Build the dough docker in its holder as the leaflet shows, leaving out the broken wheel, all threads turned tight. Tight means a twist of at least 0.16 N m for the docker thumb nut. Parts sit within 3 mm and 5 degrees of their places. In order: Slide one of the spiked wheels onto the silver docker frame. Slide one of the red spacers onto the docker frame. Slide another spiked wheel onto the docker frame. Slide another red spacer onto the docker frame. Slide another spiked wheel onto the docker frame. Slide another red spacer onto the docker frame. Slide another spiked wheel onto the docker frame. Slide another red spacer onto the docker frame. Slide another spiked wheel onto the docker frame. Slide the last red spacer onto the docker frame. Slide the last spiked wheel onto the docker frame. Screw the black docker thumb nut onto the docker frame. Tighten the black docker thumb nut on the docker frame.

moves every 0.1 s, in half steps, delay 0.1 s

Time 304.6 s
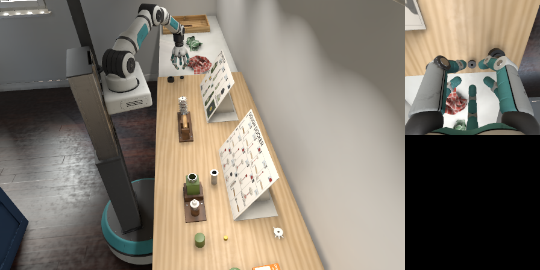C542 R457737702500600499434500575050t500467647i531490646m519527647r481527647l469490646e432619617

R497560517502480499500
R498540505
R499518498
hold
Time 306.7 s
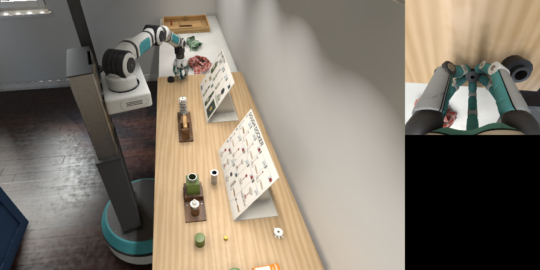C542 R457759706500600500425500567026t500480647i520493647m513517647r488517647l479493647e432647620

Rt500509495i487504493m492489493r508489493l513505493
Rm492489493r508490493l513505493
R498496496i487504493
Rt500509495m491489493
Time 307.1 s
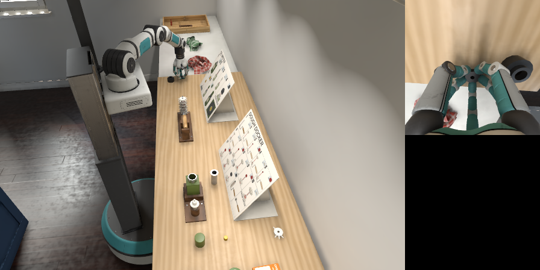C542 R457759706500600500425500567023t500481646i519494646m512516646r488516646l480494646e432647620

hold
R498496496
Rr508489493
hold
R498488496
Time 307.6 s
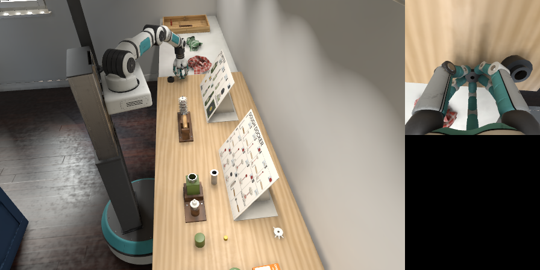C542 R457759706500600500425500567023t500481646i519494646m512516646r488516646l480494646e432646620

R497472495
R498446492500494500500
R500418487500482500500
R501404473500474500500t500510495i486503492m490489492l514504492
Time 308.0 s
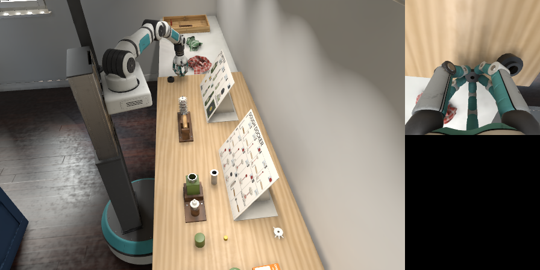C542 R457751706500600500423500564023t500481646i519494646m512516646r488516646l480494646e432640620

R503402454500472500500
R505410436500470500500
R507424420500470500500t500511494i484504491m489487490r510487491l516505491
R505442407498472501500t500513493i483504490m488485489r511485490l518506490
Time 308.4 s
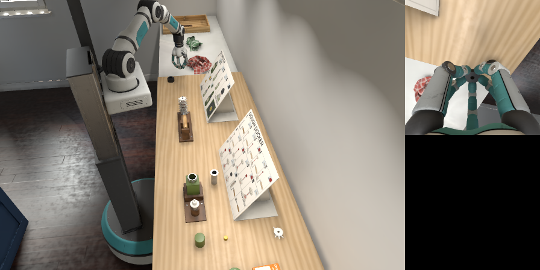C542 R458731695500600501411500546023t500481646i518494646m512516646r488516646l481493646e432614615

R505456398498472501500i482505489m487485488r512485489l519507489
R507468393498470501500m487485489
R508474390498470501500i482504490
R508478390499472498500t500511494i485503492m489488491r510488492l516506491
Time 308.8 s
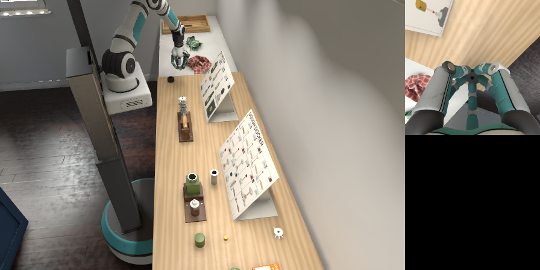C542 R460723673500600501403500525022t500481646i518494645m511515646r488516646l481493646e432593604

R506480391499472498500t500513493i483504491m488486490r511486490l518506490
R506480391498470501500i482504490m487485489r512485489l519507489
R509480392498470501500t500509495i488502494m491490493r508490494l513505493
R509480392498472501500t500511494i486503492m489489492r509489492l515506492
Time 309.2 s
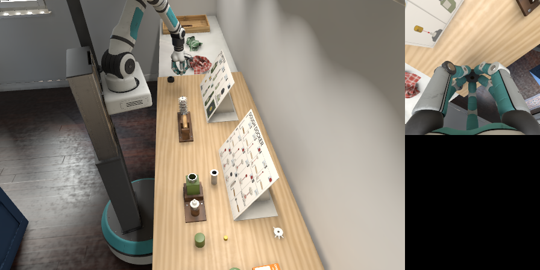C542 R462719650500600501400500503023t500481646i518494646m511515646r488516646l481493646e433580591

R508480390499472498500t500509495i488502494m491490493r508490494l513505493
R508480390499470498500
R506480391498470501500t500510495i487502494m490489493r509489493l514505493
R506480391498472501500t500512494i485503492m489488491r510487491l516506491
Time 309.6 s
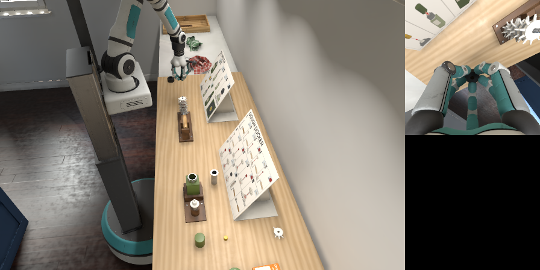C542 R464715626500600501402500481023t500481646i518494646m512516646r488516646l480494646e432570577

R508482390499472498500t500513493i483504490m487486489r511486490l518506490
R507486393499472498500t500511494i484503492m488487491r510487491l516505491
R507490397498470501500t500513493i483504491m487486490r511486490l518506490
R505494412498476501500i482504490m487485489r512485489l519507489
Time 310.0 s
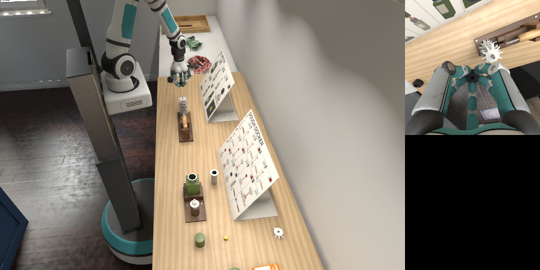C542 R466712603500600501408500460023t500481646i518494646m512516646r488516646l481493646e430563564

R505498436
R503498463
R501498484t500511494i485503492m488488491r510488492l516506492
Rt500509495i488502494m490490493r508490494l513505494
